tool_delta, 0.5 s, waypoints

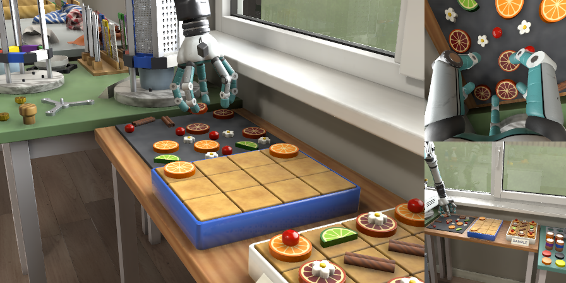R -12 335 1148, 15 97 -17, -66 23 72, 93, tips 0 -54 147, 51 -16 146, 32 44 147, -32 44 147, -51 -16 146. Base. Camera 400, 0 35 94, 100 1 0

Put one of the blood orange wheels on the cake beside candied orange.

R567418495500499494498t500500499i500500500m498499499r501499499l500500500 B500500500
